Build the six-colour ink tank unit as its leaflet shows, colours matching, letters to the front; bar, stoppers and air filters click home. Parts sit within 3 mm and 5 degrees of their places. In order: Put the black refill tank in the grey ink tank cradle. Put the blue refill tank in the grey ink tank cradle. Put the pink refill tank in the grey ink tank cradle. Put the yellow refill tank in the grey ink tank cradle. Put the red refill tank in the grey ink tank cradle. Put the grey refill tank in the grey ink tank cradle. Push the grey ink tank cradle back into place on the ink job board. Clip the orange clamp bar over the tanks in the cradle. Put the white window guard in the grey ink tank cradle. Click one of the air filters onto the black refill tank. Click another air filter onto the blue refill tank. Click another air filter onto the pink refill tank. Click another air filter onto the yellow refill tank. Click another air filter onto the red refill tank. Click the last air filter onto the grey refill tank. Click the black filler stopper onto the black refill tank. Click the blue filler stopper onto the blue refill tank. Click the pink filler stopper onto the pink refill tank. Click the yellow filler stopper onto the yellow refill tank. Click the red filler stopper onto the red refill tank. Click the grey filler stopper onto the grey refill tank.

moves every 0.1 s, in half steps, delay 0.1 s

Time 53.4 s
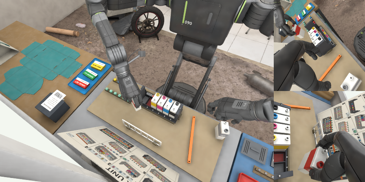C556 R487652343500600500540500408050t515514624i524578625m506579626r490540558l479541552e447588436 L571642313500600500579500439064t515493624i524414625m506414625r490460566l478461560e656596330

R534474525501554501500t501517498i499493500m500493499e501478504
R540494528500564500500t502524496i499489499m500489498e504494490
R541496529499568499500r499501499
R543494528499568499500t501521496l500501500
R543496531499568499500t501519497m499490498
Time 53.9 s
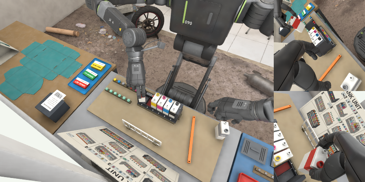C556 R496643349499600500494500400049t515515624i523579626m507579626r490542557l479541551e448581435 L571641313500600500579500439064t515493624i524414625m506414625r490460566l478461560e656596330

R538498527500560500500t501518498i499490499
R531500522500550500500t501517498i499491499m499491498
R519506515500532500500t501516498i500492499m500492498l500500499
R510512510500516500500t501515498i500493499m500493498e513496479
R503510506t501514498e508496489
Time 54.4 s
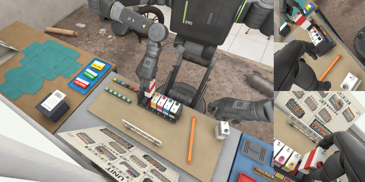C556 R504643355500600499448499415049t515514625i523578626m506578626r490543556l478542551e454579423 L572642312500600500579500439064t515493624i524414625m506414625r490460566l478461560e656596330

Rt501513498e500502497
Rt501514498
Rt501516498
Rt501520497i499491499m500492498
hold
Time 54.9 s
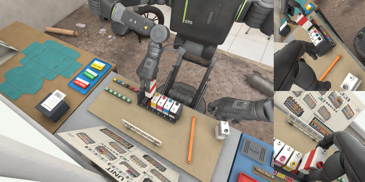C556 R505645355500600499446499416049t515514624i524578626m506578625r490543556l478542551e455580422 L572641313500600500579500439064t515493624i524414625m506414625r490460566l478461560e656596330

R500504503
R499516501501500501500t501519497
R499532501
R499550501t501517498e504522487
R500562503499502501500
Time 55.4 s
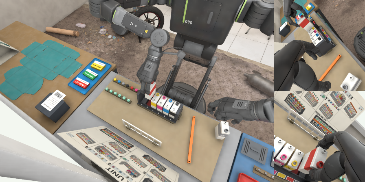C556 R505650355499600500446500416049t515514624i524578626m507578625r490543556l478542551e455582421 L572641313500600500579500439064t515493624i524414625m506414625r490460566l478461560e656596330

R500570503
R500568503
R499560504t501516498i499493499m500493499
R497542503
R499524501
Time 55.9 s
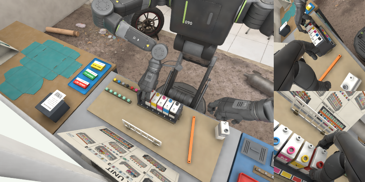C556 R505667355498600500445499416049t515514625i523578626m507578626r490543556l478542551e456592417 L572641313500600500579500439064t515493624i524414625m506414625r490460566l478461560e656596330

R500510503
hold
hold
R500504503t501513498i500494499m500494499 L501504501500512500500t500501500i500498500m500498500
R500506503t500505500i500497500m500497500 L507508501500526500500t500507500i500493500m500493500
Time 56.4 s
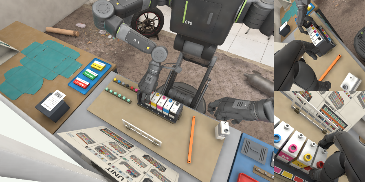C556 R505669355498600500445499416049t515514625i523578626m507578626r490543556l478542551e456594417 L572642312500600500579500438064t515493624i524414625m506414625r490460566l478461560e656596330

Rt500499500i500501500m500501500 L513516501500540500500
R499498504t500499500 L516520498500550500500
R499478504t500499500i500502500m500502500e501482501 L518524498500558500500e463504483
R497448503t500498500i500502500m500502500e499464507 L521524498499560499500
R492418509t500496500i500504500m500505500e490446521 L521524498499560499500
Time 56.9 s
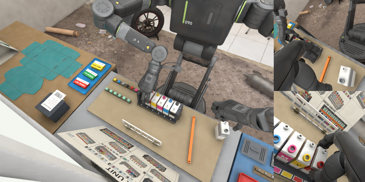C556 R504667355498600500445499416054t514512624i523580626m507580626r490543556l478542551e456593417 L576647312499600500546501411078t515500624i524407625m506407625r490460566l478461560e650598327

R478404520t500495500i500506500m500506500r500498503l500499501e481440543 L521526501499562499500
R444422540r500498507l501498505e464452579 L521526501500562500500
R410444557r500499505l501497505 L518524498500560500500
R394468570501500499500t501500500r500500503l501499506 L516532501500550497500e473510493
R392468570r500500502 L511532500499538499500
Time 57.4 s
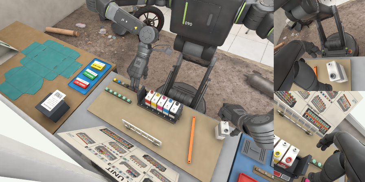C556 R491649364498600500445499416065t514507625i524586626m507586626r490541562l478539555e449582433 L581655311499600500493500400078t515500624i524407625m506407625r490460566l478461560e642601324

R393474572501500499500l500500503 L508532500499520499500
R397478570r500500502 L504524501
R413478557r500500502 L501508501
R430480546500500500500r500500502l501500501
R452486532 L500500500
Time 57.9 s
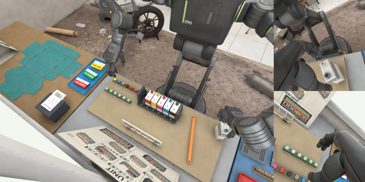C556 R465643380500600500446500416064t515507624i524586626m507586626r490541565l478539559e443585470 L583661311500600500480500402078t515500624i524407625m506407625r490460566l478461560e639603324

R472492520500500500500
R489496509
hold
hold
hold
hold
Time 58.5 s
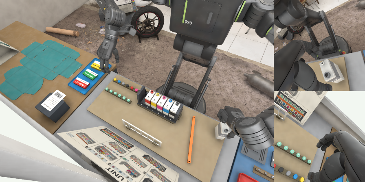C556 R459641384500600500446500416064t515507624i524586626m507586626r490541565l479539560e444587479 L583661311500600500480500402078t515500624i524407625m506407625r490460566l478461560e639603324

hold
R503498500
hold
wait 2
L503512503t500494500i500506500m500506500
L503526503t500488500i500512500m500511500
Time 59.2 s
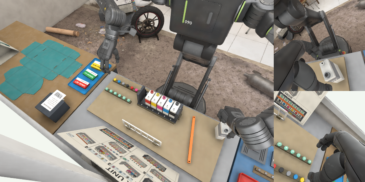C556 R459641384500600500446500416064t515507624i524586626m507586626r490541565l479539560e444587479 L583661311500600500480500402078t515500624i524407625m506407625r490460566l478461560e639603324

L503538503t500488500i500512500m500512500
L501542501t500489500i500506500m500510500
L501534501t500496500i500505500m500505500
L501520501t500497500i500504500m500501500
L501508501t501487498i499507499m500507498r500500499l501500499
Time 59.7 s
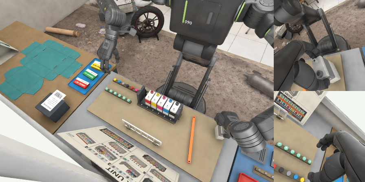C556 R459641384500600500446500416064t515507624i524586626m507586626r490541565l479539560e444587479 L583670311501600500480500402052t515487624i524420625m506420625r490460566l478461560e638607324

Lt502471494i498514498m500515496r500500497l501500497
Lt503459488i498520496m500520494
Lt503463490i498518497m500518495r500500497l501500497
L501496501t502466491r500500497l501499497
L501476501t502472494i499515498m499515497
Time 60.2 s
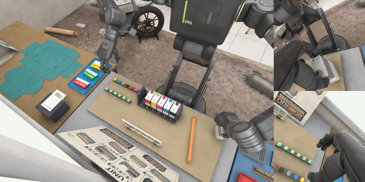C556 R459641384500600500446500416064t515507624i524586626m507586626r490541565l479539560e444587479 L583671311500600500480500402048t515485624i524422625m506422625r490460563l479461556e638607324

L501450501t501478496i499512499m499512498r500500497l500500498
L500418500t501484497i499509499m500509498r500499497l500500498e510462499
Re501494501 L497396503501498501500t501488498i499507499m500507498l500500498e507454499
L485394513501486501500t500491499i500505499m500506499r500499497l500499498e504460499
L468406521500468500500t500492499i500504499m500505499e503468500
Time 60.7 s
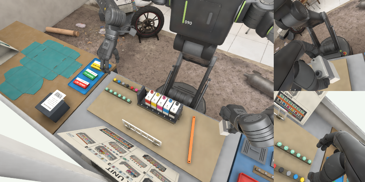C556 R459641384500600500446500416064t515507624i524586626m507586626r490541565l479539560e444587479 L582653311499600500482500402049t515486624i524422625m506422625r490459559l479460553e640601324

L445444533500448500500t501486499i500506500m500506499r500499499l500499499e503484500
L430480540500434500500t501480497i499509499m500509498r500498499l500499499e503496500
L424498546500428500500t501477496i499510498m500511497e507502501
L421498546501426501500t501478496i499510498e513500504
L424498546501426501500t501480497m500510498l500499500
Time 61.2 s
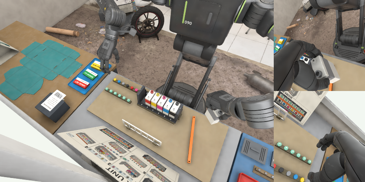C556 R459641384500600500446500416064t515507624i524586626m507586626r490541565l479539560e444586479 L568643319501600499528499404049t515486624i524422625m506422625r490458557l478459551e641597324

L424498546500426503500i499509499
L423500547500424503500
L421500546499424501500
R501498501 L423498544499428501500t502481497e480474495
L423498544499430501500t502482497
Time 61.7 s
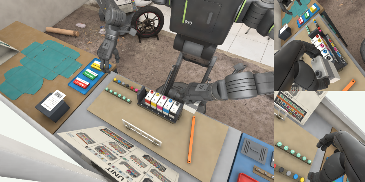C556 R459641384500600500446500416064t515507624i524586626m507586626r490541565l479539560e444586479 L545643332501600500586499448049t515486624i524422625m507422625r490457556l478458551e641595324

L427498543500432503500i499508499m499509498
L431498542500434503500
Re500500500 L432500543499434501500e428484491
L428500544499430501500e404500492
L424498543497428503500
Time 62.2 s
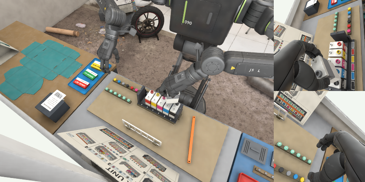C556 R459641384500600500446500416064t515507624i524586626m507586626r490541565l479539560e444586479 L526643344501600501600499507049t516486624i524422625m506422625r490457556l478458551e627588322

L421496543497428503500
L420496544499426501500t500483497
L421498546499426501500
L428500544499430501500e356492549
Re501498501 L439500539497440500500e382492555
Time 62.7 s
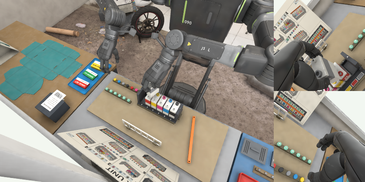C556 R459641384500600500446500416064t515507624i524586626m507586626r490541565l479539560e444586479 L505643355500600501574500567049t516486624i524422625m506422625r490457556l478458551e594587325

L461504526497458500500t500481497
L480508514499478501500
L497514503500492500500
L501504499
hold
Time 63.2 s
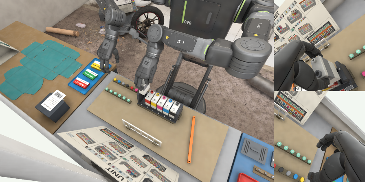C556 R459641384500600500446500416064t515507624i524586626m507586626r490541565l479539560e444586478 L497645359500600500554500584049t515486624i524422625m506422625r490457556l478458551e575588334

Lt501482498
hold
hold
hold
L506498500
hold
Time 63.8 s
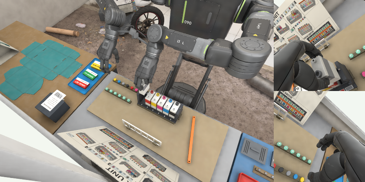C556 R459641384500600500446500416064t515507624i524586626m507586626r490541565l479539560e444586478 L497645360500600500554500584049t515486624i524422625m506422625r490457556l478458551e575588334

hold
hold
L503512500t501483497i500508499
L503528500
L503546500
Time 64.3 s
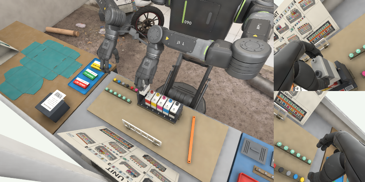C556 R459641384500600500446500416064t515507624i524586626m507587626r490541565l479539560e444586478 L498647359500600500554500584049t515486624i524422625m506422625r490457556l478458551e575588334

L501558499t501482497
L503570500e489534506
L501570501
L501560501
L503546500
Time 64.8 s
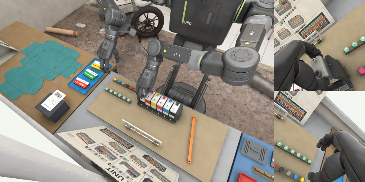C556 R459641384500600500446500416064t515507624i524586626m507586626r490541565l479539560e444586478 L497664359500600500554500584049t515486624i524422625m506422625r490457556l478458551e574597334

L504528501
L501514501
L501506501
hold
hold
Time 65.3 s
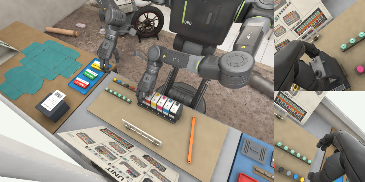C556 R459641384500600500446500416064t515507624i524586626m507586626r490541565l479539560e444586478 L497670359500600500554500584049t515486624i524422625m506422625r490457556l478458551e573602335

hold
L503502500t501491499i500504500m500505499
L503504500t500499500i500500501m500501500
Lt500501500i500499500m500499500
L504500501t500501500i500498500m500498500
L504484501t500502500i500498499m500498500
L503466500t500502500i500497500m500497500
L503446500t500505500i500493500m500494500r500501502l501502502e501466499
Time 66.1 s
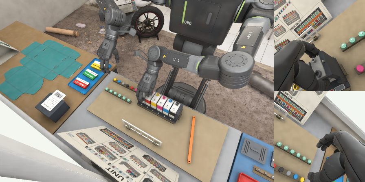C556 R459641384500600500446500416064t515507624i524586626m507586626r490541565l479539560e444586478 L497669360500600500554500584054t515488624i524420625m506420625r490457556l478458551e573602335

L501436501t500504500i500495500r500503504l500501503e500458500
L503434500r500502506l501502505
L503446500l500501504
L503462500
L503476500r500500502l500500502
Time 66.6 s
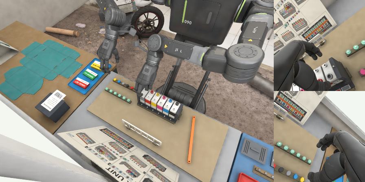C556 R459641384500600500446500416064t515507624i524586626m507586626r490541565l479539560e444586478 L497655360500600500554500584064t515493624i524414625m506414625r490460562l479460556e574593334

Lr500500502
Lr500500502l500500502
L501498501r500500502
hold
L504498499500502500500t500496500i500503500m500503500l501501501
L517502486500510500500t500491500i500509500m500508500
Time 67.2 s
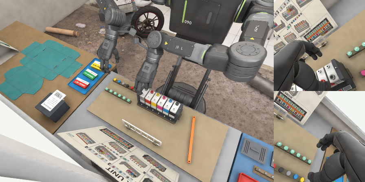C556 R459641384500600500446500416064t515507624i524586626m507586626r490541565l479539560e444586478 L497652360500600500554500584064t515493624i524414625m506414625r490460566l478460559e574592334

L532508470500520500500t500487500i500513500m500512500
L555516450500534500500t500488500i500512500m500512500e583502458
L569522436500544500500t500497500i499502500m500502500e616502451
L579524426500550500500t501485497i499507499m500507498r500500498l500499498e633504457
L581526423500554500500t500499500i500502500m500503500r499500500l500499500e641506468
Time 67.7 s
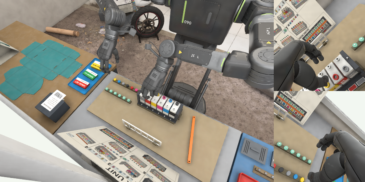C556 R459641384500600500446500416064t515507624i524586626m507587626r490541565l479539560e444586478 L507655350501600499572500569037t515480624i524428625m506427625r490460566l479461560e591592326

L579526423501556501500t500500501i500501500m500501500e640504480
L577526424501554501500t501488497i499507498m500507498r500500499l500500499e624500493
L576526429500550500500t500501500i500500501m501500500r500500501l500501500e605494502
L570522432500548500500i500499501m500499501e581480506
Re500502500 L569526430499544499500t492514503i501496501r500500501e561484509
